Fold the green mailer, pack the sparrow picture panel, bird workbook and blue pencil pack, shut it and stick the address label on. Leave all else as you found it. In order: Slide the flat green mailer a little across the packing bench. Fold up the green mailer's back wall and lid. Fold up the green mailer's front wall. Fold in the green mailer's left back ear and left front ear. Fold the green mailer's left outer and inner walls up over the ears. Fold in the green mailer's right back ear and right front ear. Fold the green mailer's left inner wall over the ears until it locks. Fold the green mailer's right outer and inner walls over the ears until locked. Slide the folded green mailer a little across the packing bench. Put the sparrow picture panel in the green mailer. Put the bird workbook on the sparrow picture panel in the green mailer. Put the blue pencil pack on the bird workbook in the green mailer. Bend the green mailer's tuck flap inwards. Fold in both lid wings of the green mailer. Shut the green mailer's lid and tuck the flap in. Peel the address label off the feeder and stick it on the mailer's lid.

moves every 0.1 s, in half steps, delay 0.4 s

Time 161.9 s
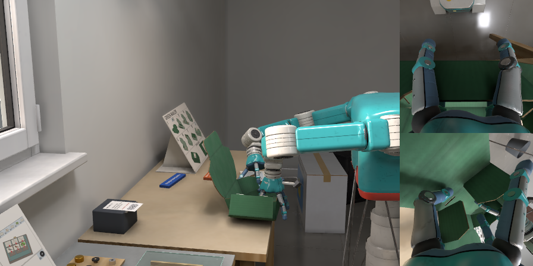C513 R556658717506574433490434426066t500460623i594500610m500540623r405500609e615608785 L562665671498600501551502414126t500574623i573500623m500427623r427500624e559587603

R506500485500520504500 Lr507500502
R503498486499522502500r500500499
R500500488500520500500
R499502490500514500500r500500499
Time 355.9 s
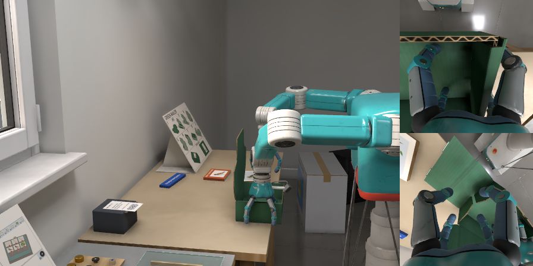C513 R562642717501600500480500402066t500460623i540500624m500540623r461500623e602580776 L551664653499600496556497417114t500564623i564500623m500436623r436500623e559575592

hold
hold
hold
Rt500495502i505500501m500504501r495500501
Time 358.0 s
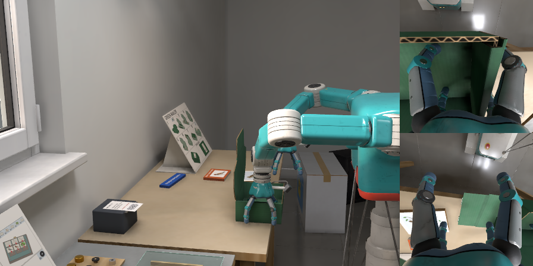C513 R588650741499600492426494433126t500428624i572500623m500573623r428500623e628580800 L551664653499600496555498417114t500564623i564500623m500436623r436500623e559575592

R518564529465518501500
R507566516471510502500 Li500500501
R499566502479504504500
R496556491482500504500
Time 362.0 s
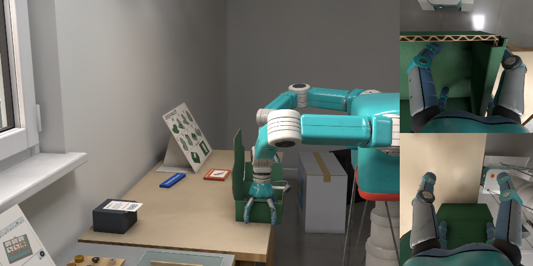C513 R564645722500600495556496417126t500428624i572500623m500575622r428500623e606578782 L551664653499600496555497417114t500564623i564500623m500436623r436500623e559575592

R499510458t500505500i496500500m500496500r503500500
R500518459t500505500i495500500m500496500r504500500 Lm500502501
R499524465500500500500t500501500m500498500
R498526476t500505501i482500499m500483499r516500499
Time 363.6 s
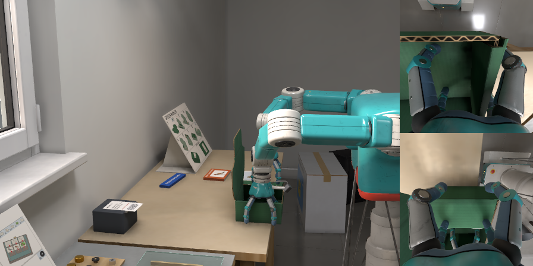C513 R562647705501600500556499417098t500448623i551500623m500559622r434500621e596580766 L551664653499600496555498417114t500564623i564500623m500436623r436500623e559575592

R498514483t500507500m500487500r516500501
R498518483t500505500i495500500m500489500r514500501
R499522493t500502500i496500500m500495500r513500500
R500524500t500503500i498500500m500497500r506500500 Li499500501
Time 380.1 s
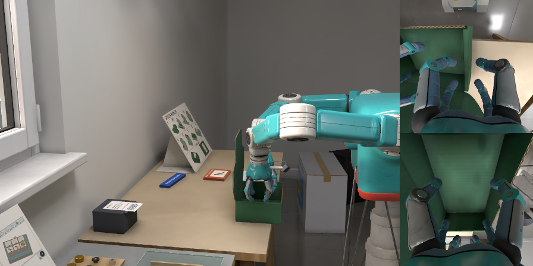C513 R554648679498599484556488418109t500438623i561500623m500561623r439500623e590585749 L548643646504598521556516419045t500528622i528500622m500470622r472500622e565567568

R497522473 L501508498e498504503
R497516477 L502504501e499500502
R497514480
R496504482
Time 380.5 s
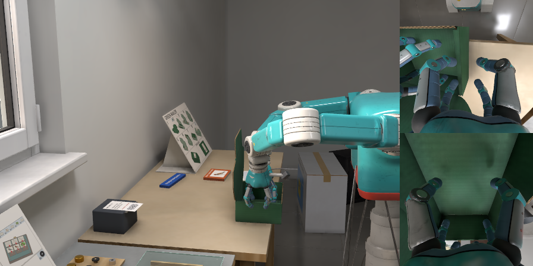C513 R552658672497598481556485419109t500438623i561500623m500561623r439500623e590592743 L548647645505597525556518419052t500533623i532500623m500467623r468500623e566569566

R500500484 Li501500501
R499498486
R500498488
R499496493
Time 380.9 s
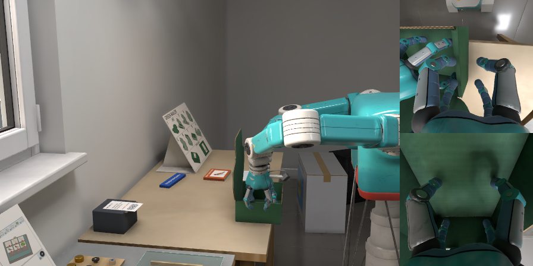C513 R551663666497598481556486418109t500438623i561500623m500561623r439500623e590595737 L548648645505597525556518419053t500533623i533500622m500466623r467500623e565570567

R500496496
R500498496
hold
R501498498 Li501500501
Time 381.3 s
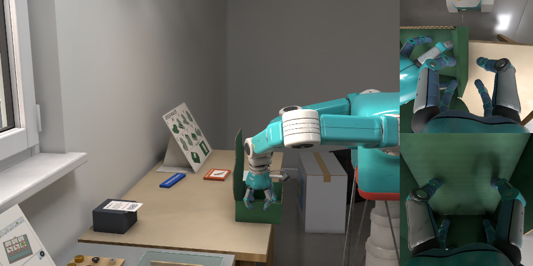C513 R551663663497598481556486418109t500438623i561500623m500561623r439500623e590595733 L548648645505597525556518419053t500533623i533500623m500466623r467500623e565570567

hold
hold
L501490498500498500500i499500500
L502484497500496500500m500500501
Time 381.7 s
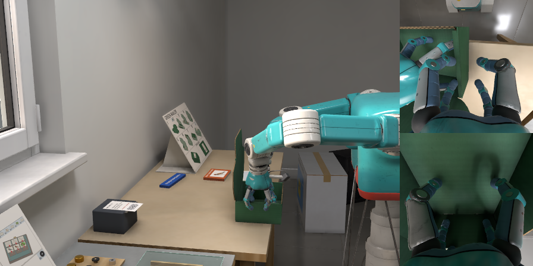C513 R551663663497598481556486419109t500438623i561500623m500561623r439500623e590595733 L548649645505597525556518419054t500533623i534500623m500466623r467500623e565570567

L501486494
L501492494
L500500496
L501506498
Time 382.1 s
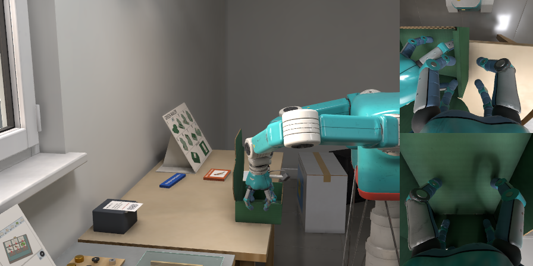C513 R551663663497598481556486418109t500438623i561500623m500561623r439500623e590595733 L548648644505597525557518420054t500533623i534500623m500466623r467500623e565570567

L502508501
L502510501
L503512499
L503512499m500499500
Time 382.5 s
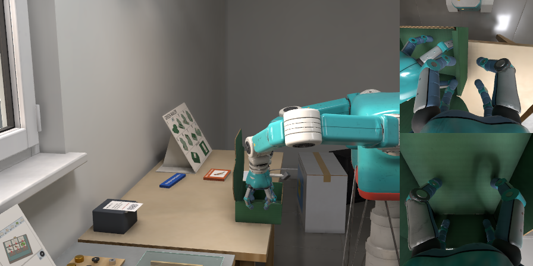C513 R551663663497598481556486418109t500438623i561500623m500561623r439500623e590595733 L548647643505597525558518420054t500533623i534500623m500466624r467500623e566569565

R499498497 L504512498
R500498496 L504512498
R500496496 L504512498m500498502
R500496496 L504514498
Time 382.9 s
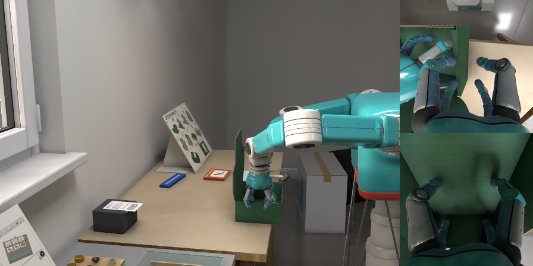C513 R551663663497598481556486418109t500438623i561500623m500561623r439500623e590595733 L548648644504596526557519420053t500533623i534500623m500467622r467500623e566570565

L505516498
R498498495m500502500r499500500 Lm500497503
hold
Rr498500500
R500498496 Lm500496504
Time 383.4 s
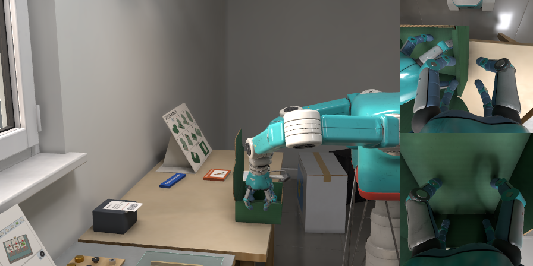C513 R551663662497598481556486418109t500438623i561500623m500561623r439500623e590595732 L548648644504596527558520421052t500533623i534500623m500467622r467500623e566570565

R500498496498502499500m500503499
Rr497500499 Lm500495504
Rm500504499 L505518498
R499500497 L504520500m500494504
R499502497m500505499r497500499 L504522500
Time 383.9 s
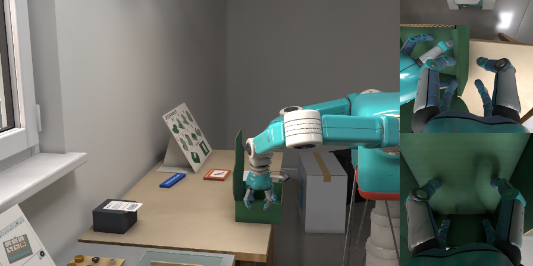C513 R551663662497598481556486418108t500438623i561500623m500560624r440500624e590595732 L547648644503596527558520421052t500533623i534500623m500468622r467500623e566570565

R499502497 L507524499m500492504
Rm500505499r496500500
Rm500506499 Lm500490504
hold
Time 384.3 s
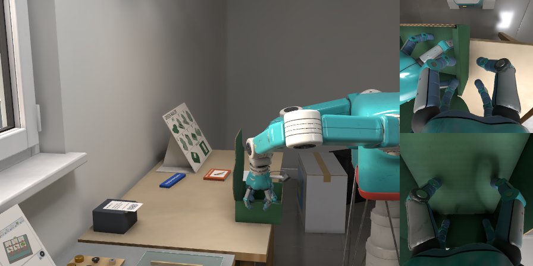C513 R551663662497598480556485418108t500438623i561500623m500560623r439500623e590596732 L547648644503596527558521421051t500533623i534500623m500469622r467500623e566570565

Rr496500499 Lm500490504
Rm500506499 Lm500489504
Rm500507499
R501500498 Lm500488504
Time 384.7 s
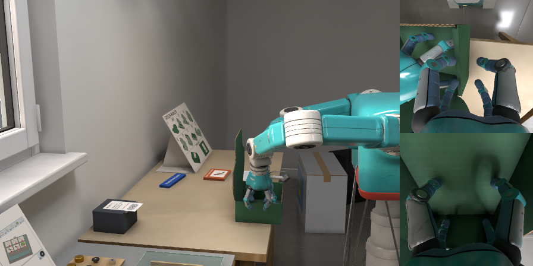C513 R551664662497598480556485418108t500438623i561500623m500560623r439500624e590596732 L547648644502596527558521421051t500533623i534500623m500469622r467500623e566570565

R500500500
R501500503m500507498 Lm500487504
R502498505
R502496505500500500500m500505498r499500500 L504522500m500487505
R500494504r502500500 Lm500487505
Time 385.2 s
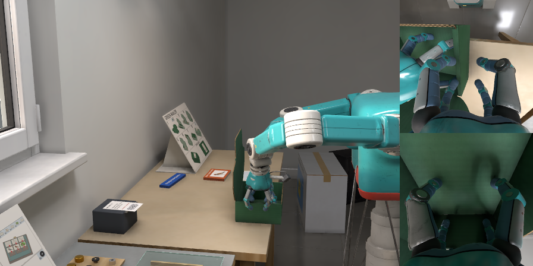C513 R551664662497598480556485418109t500439623i561500623m500561624r438500623e590596732 L547648644502596528558521421052t500533623i534500623m500468622r467500623e566570565

R500496504m500497500 Lm500486505
R498498503m500495501
Lm500485504
hold
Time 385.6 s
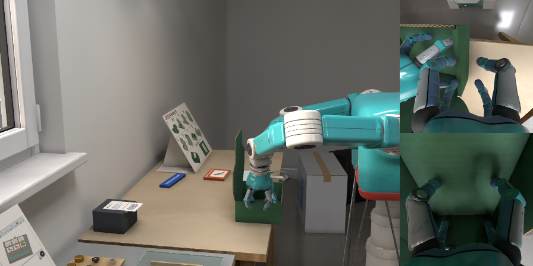C513 R551663663497598480556485418115t500438623i561500623m500567622r436500623e590596734 L547648644502596528558521421052t500533623i534500623m500468622r467500623e566570565

Lm500484504
hold
Lm500483504
R497500501
hold
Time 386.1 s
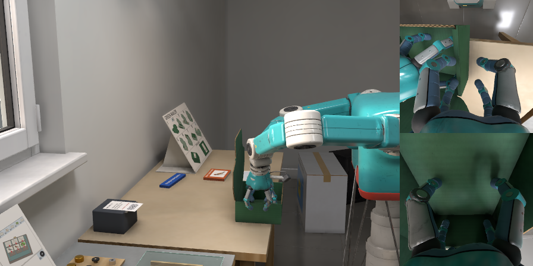C513 R551663664497598480556485418111t500438623i561500623m500562623r438500623e590595734 L548648644502596528558521421052t500533623i534500623m500468623r467500623e566570565

R497500501 Lm500482503
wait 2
R499502506 L504516500m500482503
R499506511 L503510499
R499508511 L502508501m500483503
R499508506 L501496498m500507499
R496508507 L497494498m500514497
R489508507t500497500 L488498500m500514497
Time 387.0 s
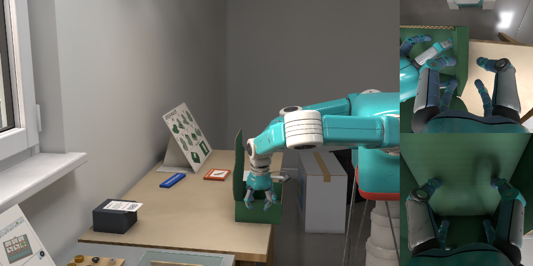C513 R551664665497598480556485418111t500438623i561500623m500562623r438500623e590596734 L548649644503596527558520421061t500533623i534500623m500459625r467500623e566570565

R479508509t500495500 L479500504500502500500m500508498
R473508508498502499500 L471498507i498500499
R466508508t500493499 L465498505500502500500m500503500
R463508509498502499500t500493499 L462500506
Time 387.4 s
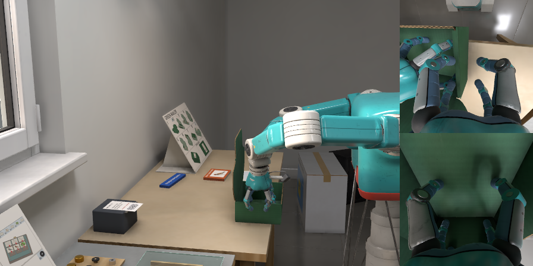C513 R550664666497598481556486418107t500442623i562500623m500562623r438500623e590596735 L547649644505597525558518420059t500533623i535500624m500461624r467500623e566570566

R465508510t500492499 L465500505500502500500m500503500
R470508508 L472500505
R478508506 L479500504
R485508506t500493499 L487498502
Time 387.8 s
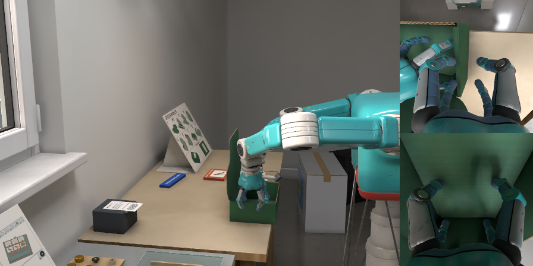C513 R544664667496598481555486417108t500441623i562500623m500562623r438500623e590596732 L541649645505597525557518420055t500533623i534500623m500465623r467500623e564572568

L493492501
R498506503t500495500 L496486500
R498504503496502500500t500497500 L500480500
Ri498500501 L502480501m500499499e502486501
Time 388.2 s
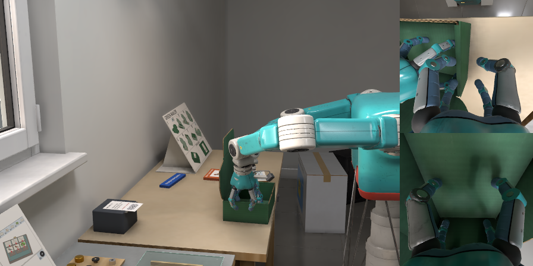C513 R538664668496598482554487417111t500438623i562500623m500562623r438500623e590596728 L535649647506597525556518419053t500533623i533500623m500467623r467500623e563574571

R501506503498500499500t500498500i499500501 L500486500m500499500e501486503
Rt500499500 L500494500500502500500e500496500
Rt500501500
Ri499500500
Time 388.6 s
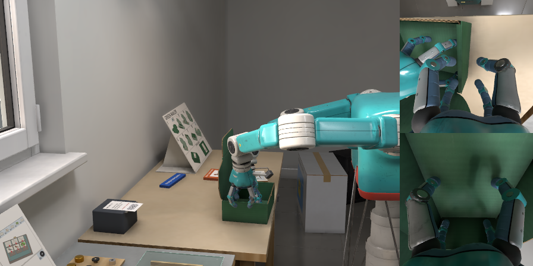C513 R538664668496598481553486417114t500435623i562500623m500562623r438500623e590597728 L535646646506597525556518419052t500533623i533500623m500468623r467500623e563573571

Rt500502500
Rt500503500
R503498502 L506484494
R507486504t500504501 L513460482
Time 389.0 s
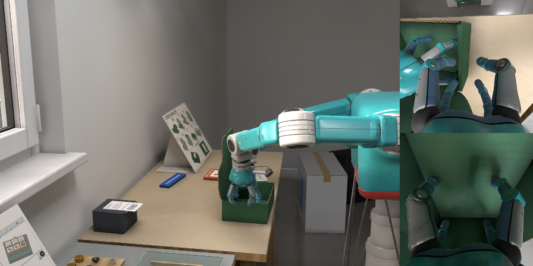C513 R538664668496598481554486417114t500435623i562500623m500562623r438500623e591596727 L535645646506597525555518419053t500533623i533500623m500466623r467500623e563571571

R509464508501504498500t500503501 L520450465495500502500
R514442515509512496500e491458520 L527460444486500504500
R521428528515522494500i501500500 L532472419482500504500e531466453
R529418542518534492500 L536478392477502503500e543462440
R539420561518550492500 L542480365476502505500
